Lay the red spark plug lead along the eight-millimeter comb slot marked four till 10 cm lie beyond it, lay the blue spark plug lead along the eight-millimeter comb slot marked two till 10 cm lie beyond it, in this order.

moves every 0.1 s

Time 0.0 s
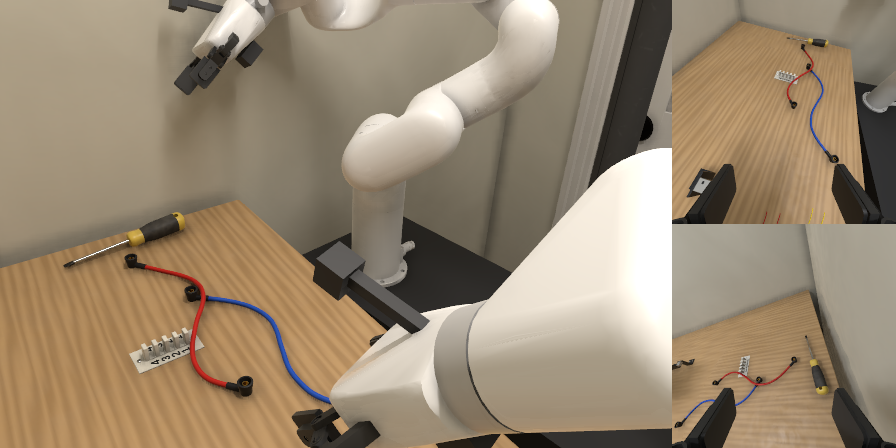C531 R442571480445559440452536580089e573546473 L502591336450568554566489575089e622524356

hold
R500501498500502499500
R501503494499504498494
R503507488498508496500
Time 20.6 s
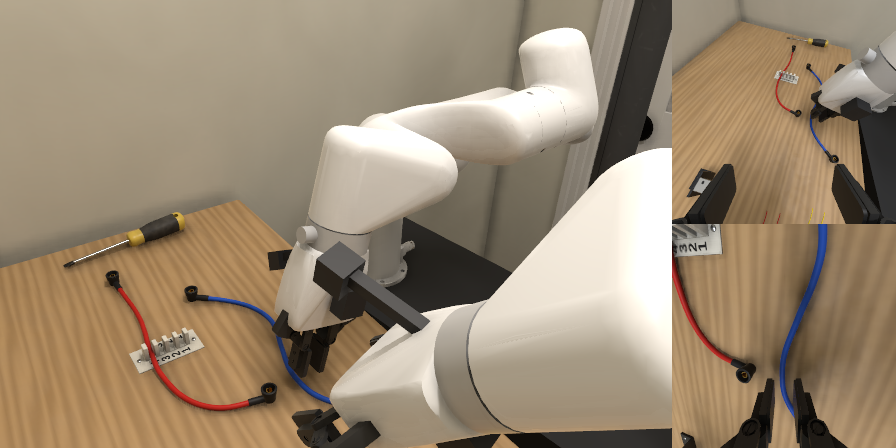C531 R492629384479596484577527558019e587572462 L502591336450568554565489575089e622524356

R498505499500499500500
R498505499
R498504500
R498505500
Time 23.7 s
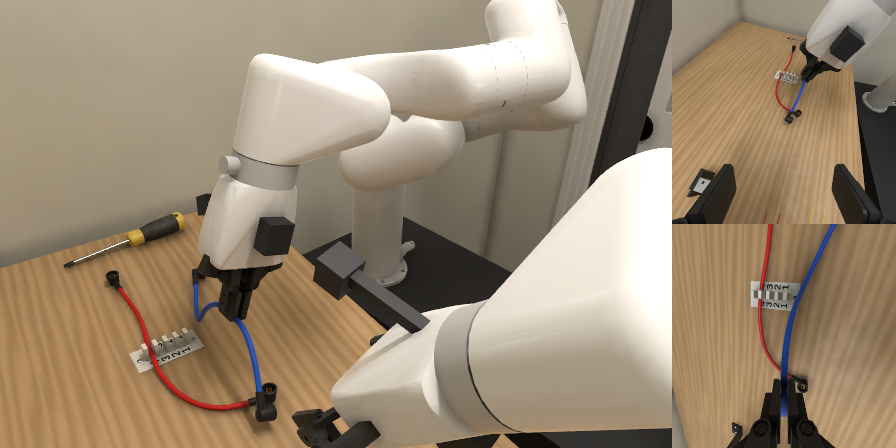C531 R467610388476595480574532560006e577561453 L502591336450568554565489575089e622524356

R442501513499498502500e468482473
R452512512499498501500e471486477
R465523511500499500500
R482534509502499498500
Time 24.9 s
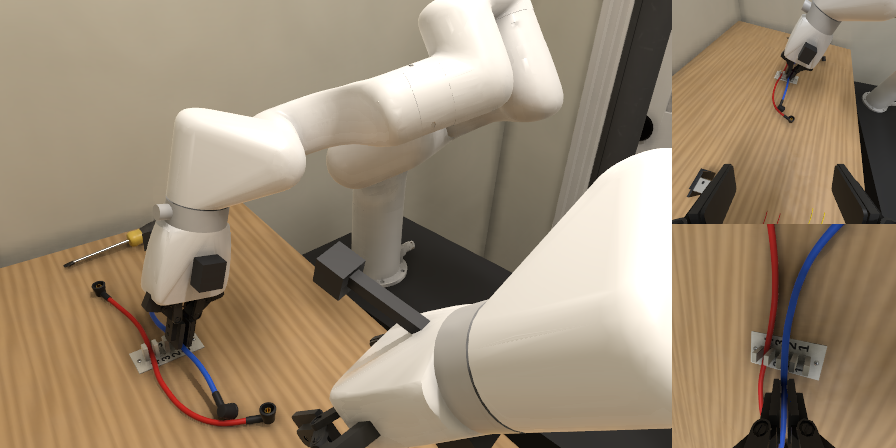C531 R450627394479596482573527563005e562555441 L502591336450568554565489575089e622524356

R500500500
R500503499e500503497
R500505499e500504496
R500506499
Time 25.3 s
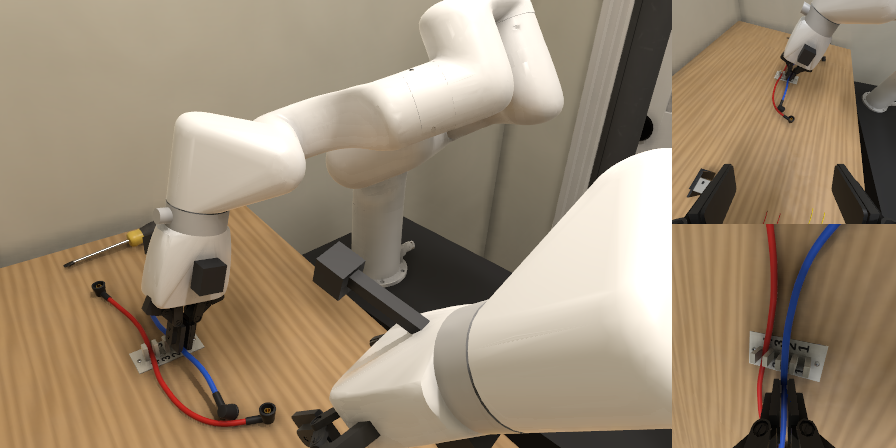C531 R450629394479596482573527563005e562555440 L502591336450568554565489575089e622524356

R500505500
R500506500
R500506500
R500505500
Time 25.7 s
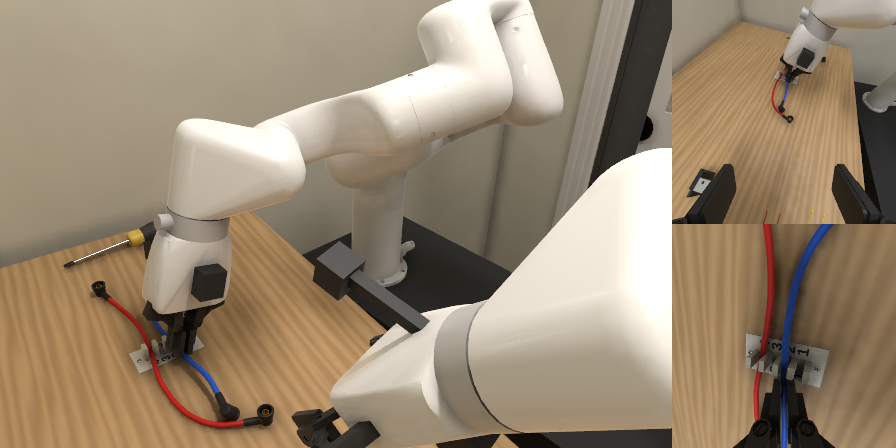C531 R450631394479596482573527563005e562556439 L502591336450568554565489575089e622524356

R500505500
R500506500
R500505500
hold
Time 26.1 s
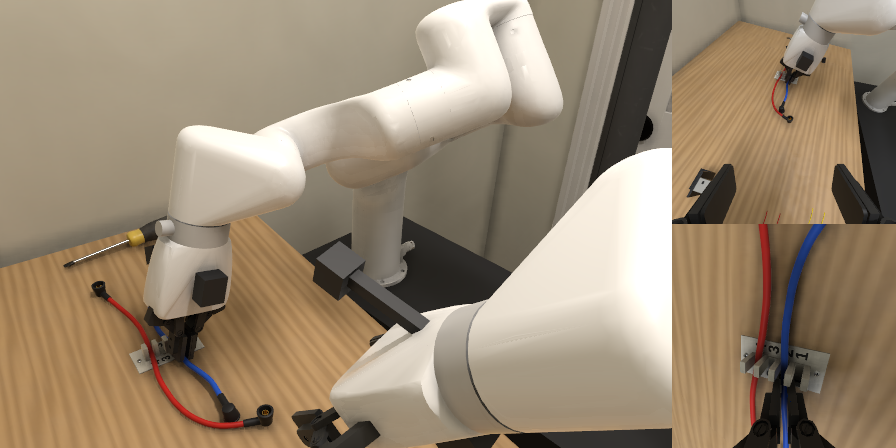C531 R450633394479596482573527563005e561556439 L502591336450568554566489575089e622524356

R500500500500500500513
hold
hold
hold
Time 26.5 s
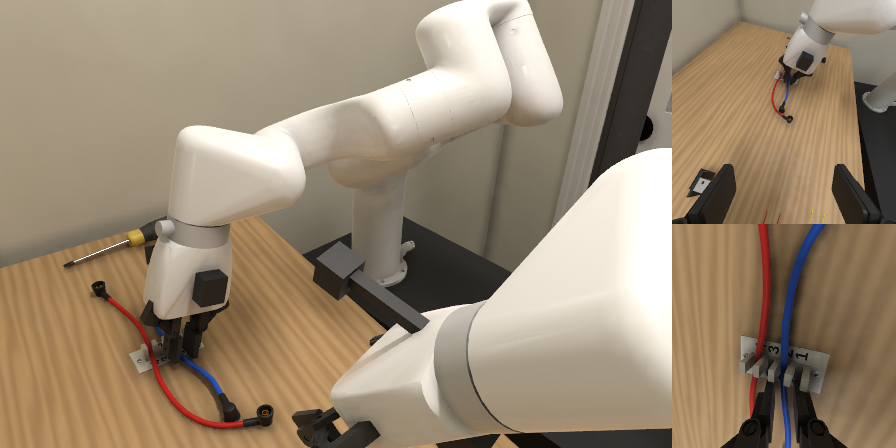C531 R450633394479596482573527563019e561556439 L502591336450568554566489575089e622524356

hold
hold
R502492501500500500510
R504483503500500500512
R507471507
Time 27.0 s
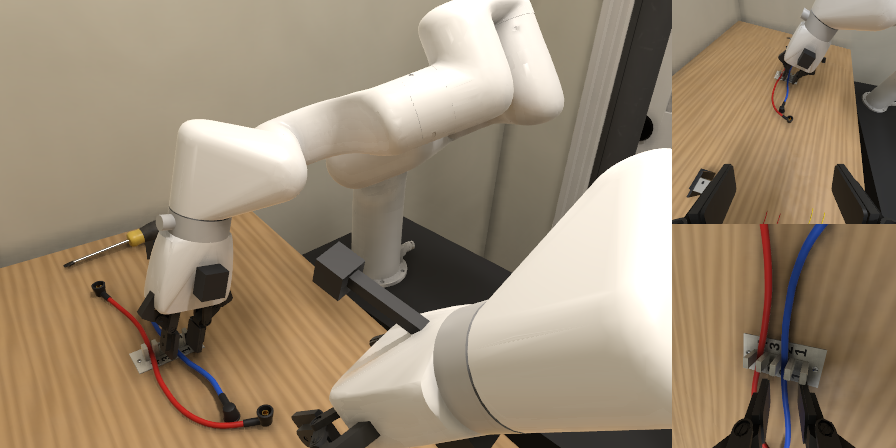C531 R450631394479596482573527563028e563555440 L502591336450568554566489575089e622524356

R511465511500500500509e514499516
R515460517498500501500e522503522
R520461521497500502509e527507527
R520464524496500503500e528510528
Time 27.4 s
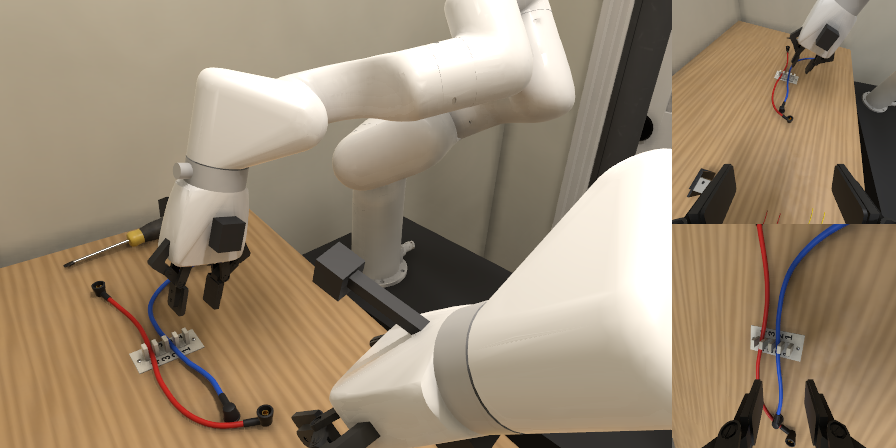C531 R456615401477595480573530562047e571556449 L502591336450568554566489575089e622524356

R519469521497500503503
R514478517498500501500
R510486511499500500500
R505494505499500500500
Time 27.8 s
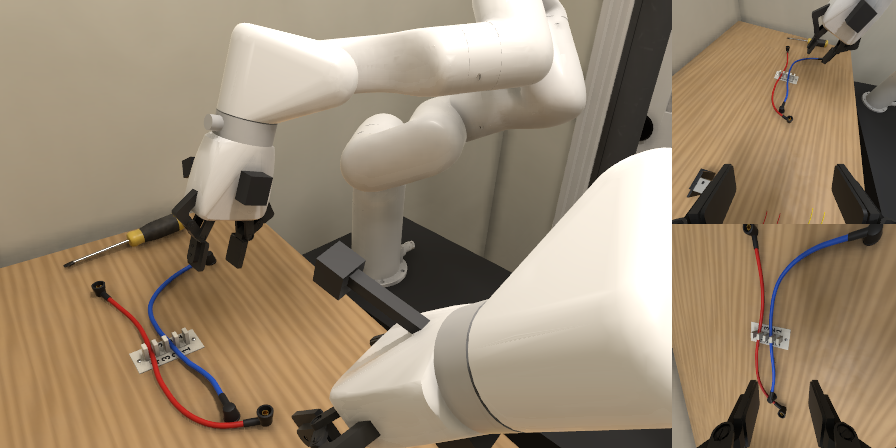C531 R462605407475594476571535561050e578560457 L502591336450568554566489575089e622524356

hold
hold
hold
hold
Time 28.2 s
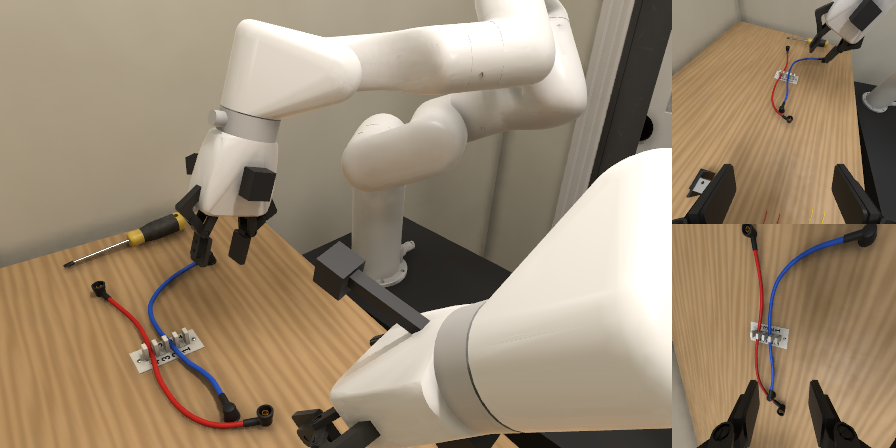C531 R463605408474594476571535560050e579560457 L502591336450568554566489575089e622524356

hold
hold
hold
hold
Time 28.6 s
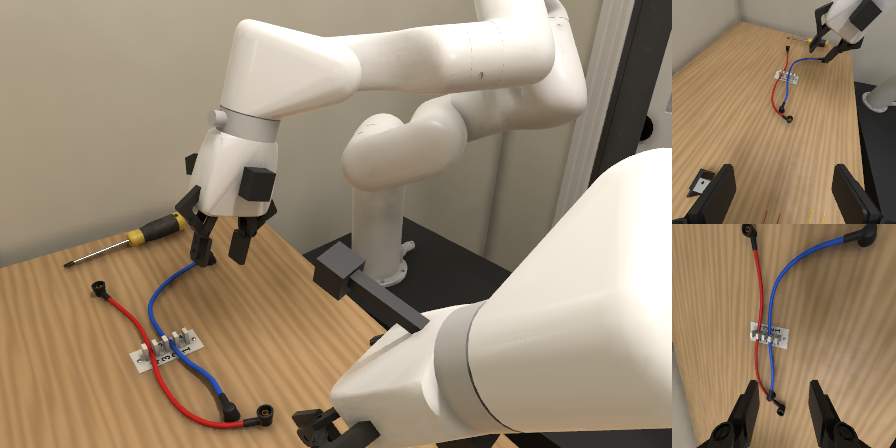C531 R463605408475594476571535561050e579560457 L502591336450568554566489575089e622524356

hold
hold
hold
hold
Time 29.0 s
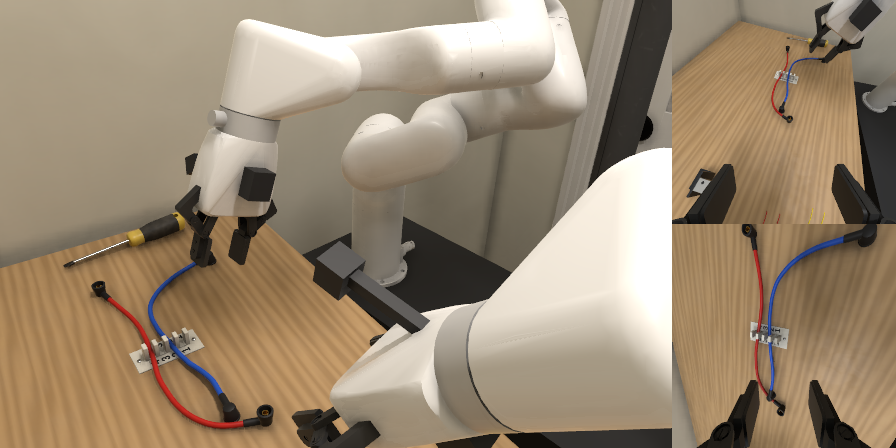C531 R463605408475594476571535561050e579560457 L502591336450568554566489575089e622524356

done
